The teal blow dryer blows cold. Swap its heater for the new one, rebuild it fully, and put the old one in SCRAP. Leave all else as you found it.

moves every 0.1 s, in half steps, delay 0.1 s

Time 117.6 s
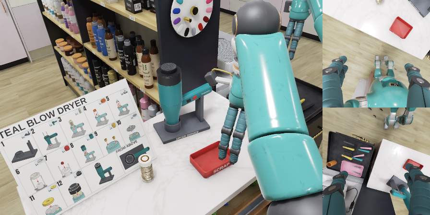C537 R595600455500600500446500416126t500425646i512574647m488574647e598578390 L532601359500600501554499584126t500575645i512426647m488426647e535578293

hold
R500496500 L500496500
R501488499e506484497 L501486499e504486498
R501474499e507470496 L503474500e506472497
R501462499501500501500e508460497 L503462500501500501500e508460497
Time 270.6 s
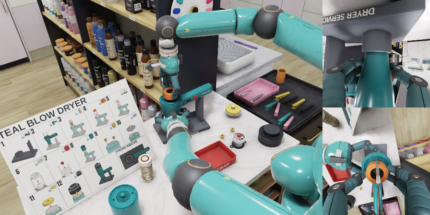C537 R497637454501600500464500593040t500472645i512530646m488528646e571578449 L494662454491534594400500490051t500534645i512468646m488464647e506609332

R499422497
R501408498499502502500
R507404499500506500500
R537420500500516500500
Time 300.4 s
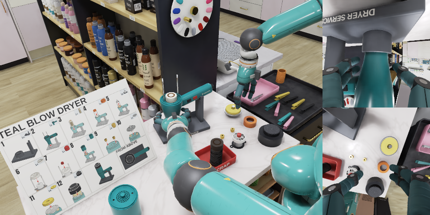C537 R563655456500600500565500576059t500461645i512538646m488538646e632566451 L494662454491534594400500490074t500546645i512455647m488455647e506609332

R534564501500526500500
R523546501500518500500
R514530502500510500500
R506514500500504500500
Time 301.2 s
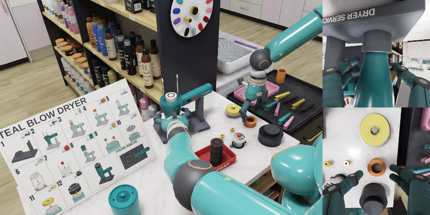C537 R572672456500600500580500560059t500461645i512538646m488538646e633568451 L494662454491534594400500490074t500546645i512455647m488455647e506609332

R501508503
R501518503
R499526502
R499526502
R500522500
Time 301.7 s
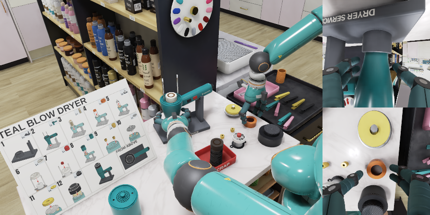C537 R572674456500600500580500560059t500461645i512538646m488538646e631570452 L494662454491534594400500490074t500546645i512455647m488455647e506609332

R500516500
R500510500
hold
R500500500
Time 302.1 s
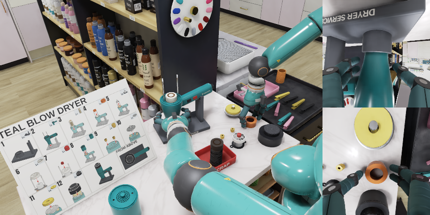C537 R572679457500600500580500560059t500461645i512538646m488538646e629571453 L494662454491534594400500490074t500546645i512455647m488455647e506609332

hold
Rt500504500i500496500m500496500
Rt500512500i500488500m500488500
hold
Rt500511500i500488500m500488500
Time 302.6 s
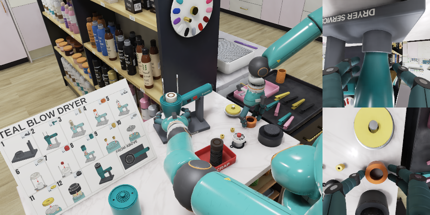C537 R572679457500600500580500560046t500468645i512531647m488531646e630571453 L494662454491534594400500490074t500546645i512455647m488455647e506609332

Rt500505499i500496499m500497500
Rt500516495i500489497m500491497
Rt500526490i500482494m500483494
R500500500i500481494m500482494
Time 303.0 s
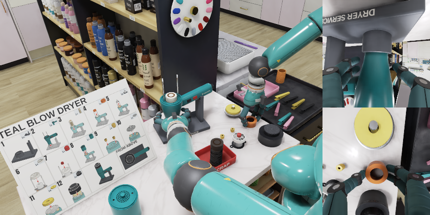C537 R572678457500600500580500560041t500471645i512530647m488529646e630571453 L494662454491534594400500490074t500546645i512455647m488455647e506609332

R500498500t500527490i500477493m500479494
R500486500
R500470500500498500500
R496448500500488500500
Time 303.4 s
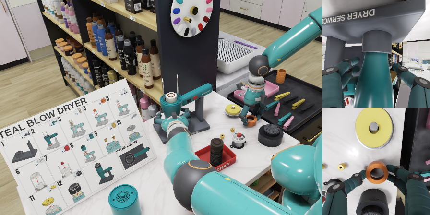C537 R572677457500600500580500560040t500472645i512530647m488529646e630571452 L494662454491534594400500490074t500546645i512455647m488455647e506609332

R487428499500476500500
R470416499500470500500
R456412497500466500500
R447414498501464498500
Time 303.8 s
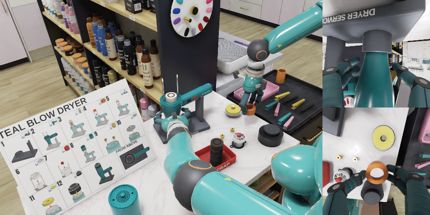C537 R568661456500600500568500573040t500472645i512530647m488529646e634566450 L494662454491534594400500490074t500546645i512455647m488455647e506609332

R444416499501464498500
R442416498500464500500
R441416497500464500500e463490506
R436420498500466500500e451488508
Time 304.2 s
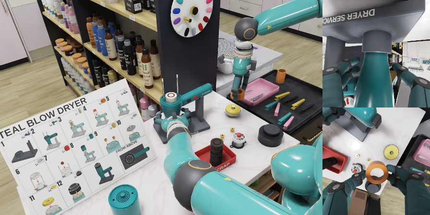C537 R557644456500600500548500587040t500472645i512530647m488529646e629565451 L494662454491534594400500490074t500546645i512455647m488455647e506609332

R430424497500466500500
R425432497500464500500
R423436499500464500500
R417442496500464500500
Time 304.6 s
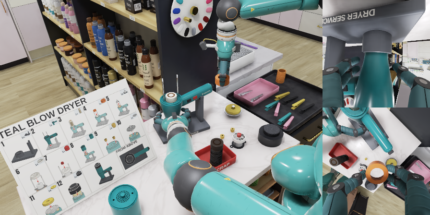C537 R542627456500600500524500597040t500472645i512530647m488529646e617563453 L494662454491534594400500490074t500546645i512455647m488455647e506609332

R413446497500464500500
R410452498501464498500
R408458497502466501500
R406470498502466501500e404492480
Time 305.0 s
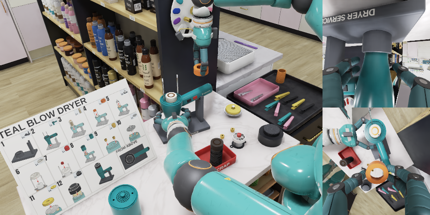C537 R523615455501600499496501600040t500472645i512530647m488529646e598563453 L494662454491534594400500490074t500546645i512455647m488455647e506609332

R408480499502466501500
R419488497502472501500
R434494499502478501500
R453498498500484500500
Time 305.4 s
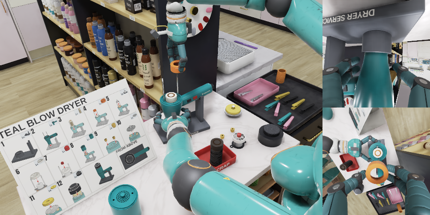C537 R502610454500600500471500596040t500472645i512530647m488529646e578562448 L494662454491534594400500490074t500546645i512455647m488455647e506609332

R472500499500490500500
R487500501
R496500500501498503500
R500500500
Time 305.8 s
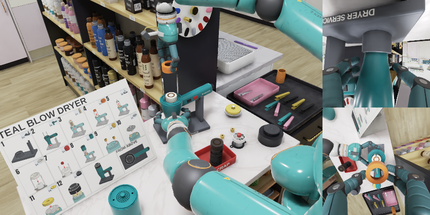C537 R497610454501600500465500594040t500472645i512530647m488529646e570563445 L494662454491534594400500490074t500546645i512455647m488455647e506609332

hold
hold
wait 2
R501512498
R503524499
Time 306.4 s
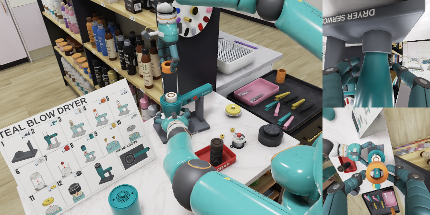C537 R497610454500600500464500593040t500472645i512530647m488529646e571563445 L494662454491534594400500490074t500546645i512455647m488455647e506609332

R502532501
R500536500
R500540500
R500542500
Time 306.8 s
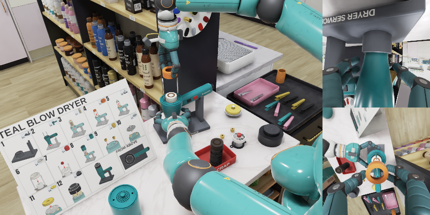C537 R497617454500600500464500593040t500472645i512530647m488529646e572566446 L494662454491534594400500490074t500546645i512455647m488455647e506609332

R500542500
R500548500
R501550503
R501550503
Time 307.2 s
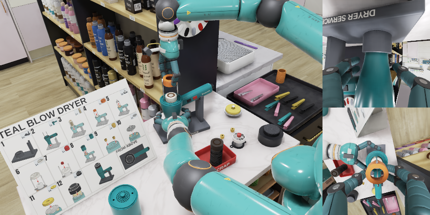C537 R497625454499600500464500593040t500472645i512529646m488529646e572569447 L494662454491534594400500490074t500546645i512455647m488455647e506609332

R502548501
R500548500
R502550501
R502548501
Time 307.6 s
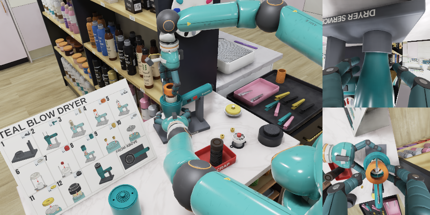C537 R497633454499600500464500593040t500472645i512529646m488529646e572573448 L494662454491534594400500490074t500546645i512455647m488455647e506609332

R502542501
R502534501
R502524501
hold
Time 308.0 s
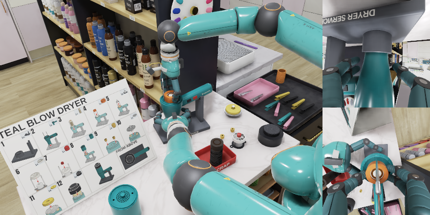C537 R497641454499600500464500593040t500472645i512530646m488529646e572576449 L494662454491534594400500490074t500546645i512455647m488455647e506609332

hold
hold
R501508503t500519494i500482495m500484496
R504502502t500507499i500494499m500495499
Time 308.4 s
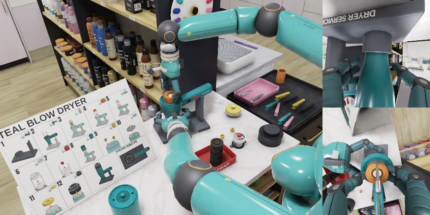C537 R497641454499600500464500593040t500472644i512530646m488529646e572576449 L494662453491534594400500490074t500546645i512455647m488455647e506609332

R502502501501500498500t500499500i500501500m500501500
R502502501t500498500i500502500m500502500
Rt500497500i500503500m500503500
R500498500t500497500i500504500m500504500
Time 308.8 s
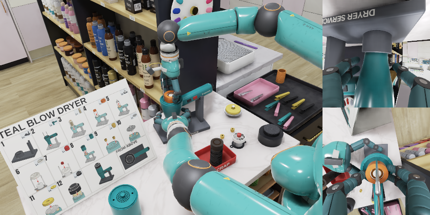C537 R497641454500600500464500593044t500470645i512531647m488530646e572576449 L494662454491534594400500490074t500546645i512455647m488455647e506609332

R500486500t500495500i500505500m500506500
R500470500t500495500e500480496
R500446500i500502500
R500422500
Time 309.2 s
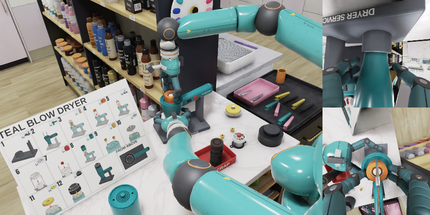C537 R497638454500600500464500593054t500465645i512536647m488535646e572574448 L494662454491534594400500490074t500546645i512455647m488455647e506609332

R501408498t500499501m500500501
R505402498
R531418487
R563444474
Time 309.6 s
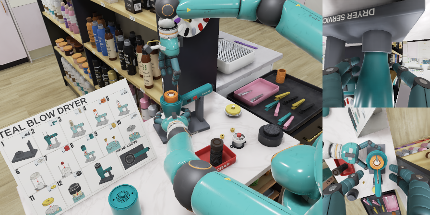C537 R497619454500600500464500593057t500462646i512536646m488537647e572566447 L494662454491534594400500490074t500546645i512455647m488455647e506609332

R584480465
R591510464
R589538463e587498520
R582554464498498499500
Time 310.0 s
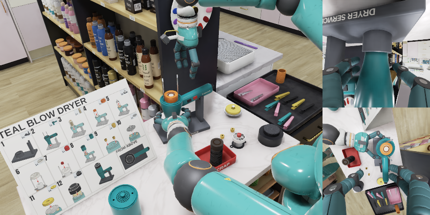C537 R514612447500600501464499593056t500462646i512536646m488536647e589562452 L494662454491534594400500490074t500546645i512455647m488455647e506609332

R571568469
R565578473
R560584475
R557584476
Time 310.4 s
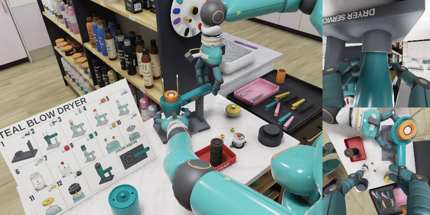C537 R530626440500600500464499593056t500462646i512536646m488536647e604564454 L494662454491534594400500490074t500546645i512455647m488455647e506609332

R556584475
R557586476
R557584478
R554580479
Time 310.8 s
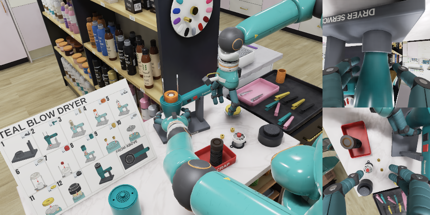C537 R542645435500600500464500593056t500462646i512536646m488536647e613568455 L494662454491534594400500490074t500546645i512455647m488455647e506609332

R547568480500498500500
R537556483
R526540489e504504500
R516524493
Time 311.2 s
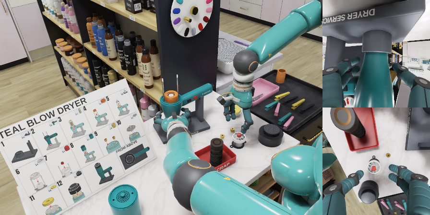C537 R553660431500600500463500593056t500462646i512536646m488536647e618572455 L494662454491534594400500490074t500546645i512455647m488455647e506609332

R508510497
hold
hold
hold
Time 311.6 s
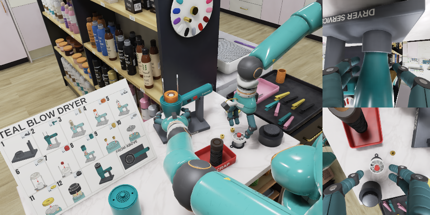C537 R555663430500600500463500593056t500462646i512536646m488536647e618572455 L494662454491534594400500490074t500546645i512455647m488455647e506609332

hold
R497510501
R497522503
R499534502
R502540501
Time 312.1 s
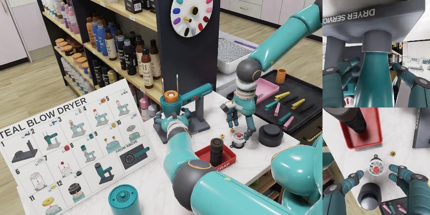C537 R555666430500600500463500593056t500462646i512536646m488536647e617573456 L494662454491534594400500490074t500546645i512455647m488455647e506609332

R500536500
R500528500
R500516500
hold
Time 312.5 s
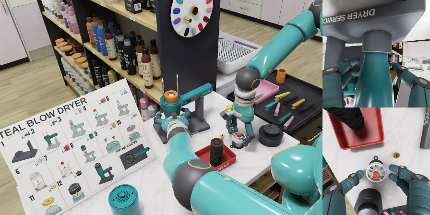C537 R555673430500600500463500593056t500462646i512536646m488536647e615576456 L494662454491534594400500490074t500546645i512455647m488455647e506609332

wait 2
Rt500509500i500492500m500491500
Rt500512500i500488500m500488500
Rt500512500i500488500m500487500
Rt500502499i500499500m500498499
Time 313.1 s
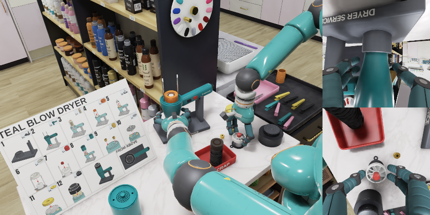C537 R555674430500600500463500593044t500469646i512531647m488530647e614577456 L494662454491534594400500490074t500546645i512455647m488455647e506609332

Rt500505498i500498499m500497498
R500498500t500511496i500494498m500493497
R500486500t500513496i500492497m500491497
R497470501t500513497i500490498m500489498
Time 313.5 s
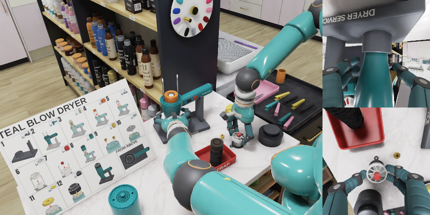C537 R555674430500600500463500593039t500472645i512528646m488528646e614577456 L494662454491534594400500490074t500546645i512455647m488455647e506609332

R492448503t500513497
R482426508
R469414513
R457412519
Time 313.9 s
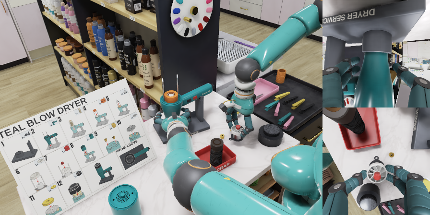C537 R553663431500600500463500593038t500473645i512528646m488527647e617572456 L494662454491534594400500490074t500546645i512455647m488455647e506609332

R450414523
R447414524e471478497
R447414524e467478497
R445416523e462482497
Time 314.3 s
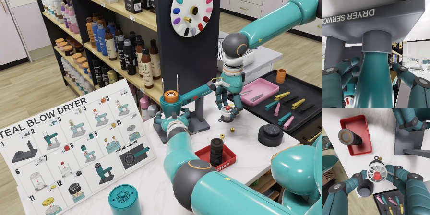C537 R544647435500600500463500593038t500473645i512528646m488527647e613568455 L494662454491534594400500490074t500546645i512455647m488455647e507609332

R447420524e456486497
R444414525e457482495
R447416524e453482494
R445418523e447482491
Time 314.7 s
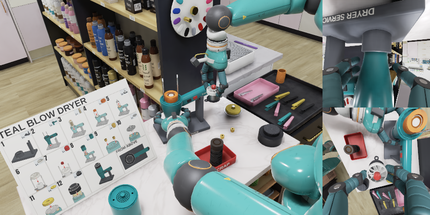C537 R531626441500600500463500593038t500473645i512528646m488527647e605564454 L494662454491534594400500490074t500546645i512455647m488455647e506609332

R440420525500502500500
R434430529
R425456534
R420480536
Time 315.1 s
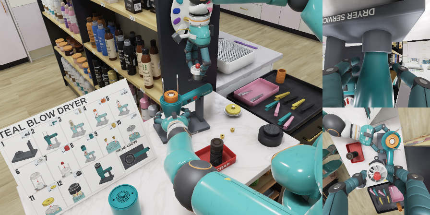C537 R518609446500600499463501593038t500473645i512528646m488527647e592560452 L494662454491534594400500490074t500546645i512455647m488455647e507609332

R425496534
R438502529
R457504521
R473502513
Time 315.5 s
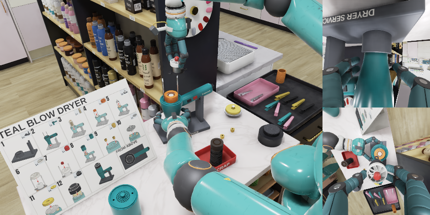C537 R502607453500600499463501593038t500473645i512528646m488527647e576562447 L494662454491534594400500490074t500546645i512455647m488455647e507609332

R489500506
hold
hold
hold
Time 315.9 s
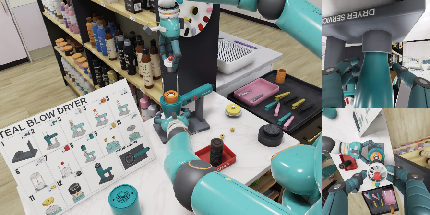C537 R498607455500600500463500593038t500473645i512528646m488527647e572562445 L494662454491534594400500490074t500546645i512455647m488455647e507609332

hold
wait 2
R494502498
R492504494
R492508494
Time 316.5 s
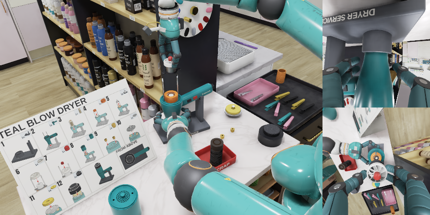C537 R498607455500600500463500593038t500473645i512528646m488527647e572562445 L494662454491534594400500490074t500546645i512455647m488455647e507609332

R493512497
R496526498500498500500
R498538499
R500544500
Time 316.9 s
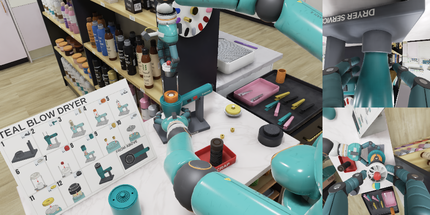C537 R497611454500600500463500593038t500473645i512528646m488527647e571564445 L494662454491534594400500490074t500546645i512455647m488455647e507609332

R500544500
R500546500
R500546500e504512506
R502544501
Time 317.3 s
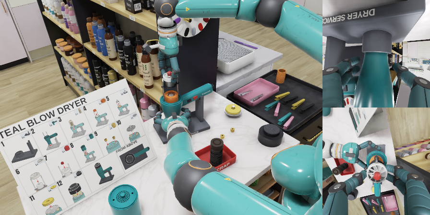C537 R497622454500600500463500593038t500473645i512528646m488527647e571568447 L494662454491534594400500490074t500546645i512455647m488455647e507609332

R500540500
R500530500
R500520500
R500508500
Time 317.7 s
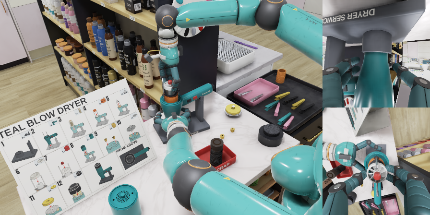C537 R497629454500600500463500593038t500473645i512528646m488527647e572571448 L494662454491534594400500490074t500546645i512455647m488455647e506609332

hold
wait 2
Rt500506499i500495499m500495499
R500502500500502500500t500499500i500499500m500499500
Rt500499500i500502500m500502500
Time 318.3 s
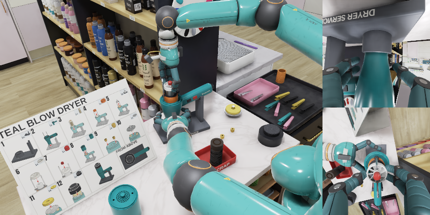C537 R497630454500600500463500593038t500472646i512528646m488527647e572571448 L494662454491534594400500490074t500546645i512455647m488455647e506609332

R502498501t500498500i500503500m500503500
R502486501t500497500i500504500m500504500
R500468500500498500500t500492500i500508500m500508500
R500442500t500484500i500515500m500515500
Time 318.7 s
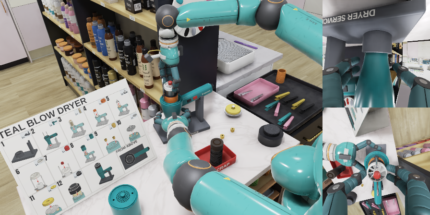C537 R497628454500600500463500593045t500469646i512532647m488531647e572571448 L494662454491534594400500490074t500546645i512455647m488455647e506609332

R498422495t500478500i500521500m500521500
R489418474t500482500i500517500m500518500
R478426448
R468444426
